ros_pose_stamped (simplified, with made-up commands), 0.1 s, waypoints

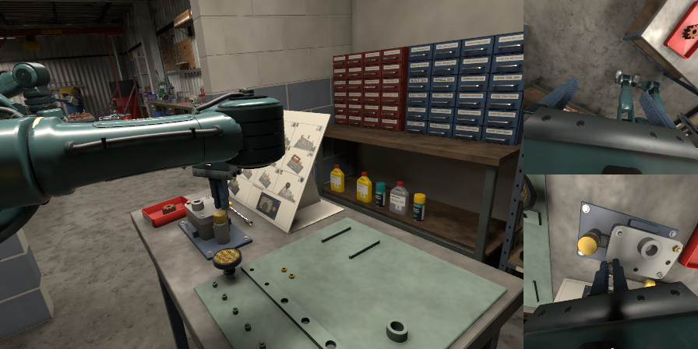R 485 -138 80, 0 0 -100, -9 100 0, 9. L 337 319 214, 0 0 -100, 0 -100 0, 110. Base. Camera 11 -631 376, 75 57 -33, 58 -81 -10
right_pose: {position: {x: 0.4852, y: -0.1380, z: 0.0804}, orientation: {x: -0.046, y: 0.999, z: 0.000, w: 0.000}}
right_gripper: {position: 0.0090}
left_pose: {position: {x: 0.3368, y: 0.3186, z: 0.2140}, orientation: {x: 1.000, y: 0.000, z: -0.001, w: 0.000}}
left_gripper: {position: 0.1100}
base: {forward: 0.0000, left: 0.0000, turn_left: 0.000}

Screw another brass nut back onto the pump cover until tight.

right_pose: {position: {x: 0.4853, y: -0.1379, z: 0.0808}, orientation: {x: 0.223, y: 0.975, z: 0.000, w: 0.000}}
right_gripper: {position: 0.0000}
left_pose: {position: {x: 0.3368, y: 0.3185, z: 0.2135}, orientation: {x: 1.000, y: 0.000, z: -0.001, w: 0.000}}
base: {forward: -0.0001, left: -0.0001, turn_left: 0.001}
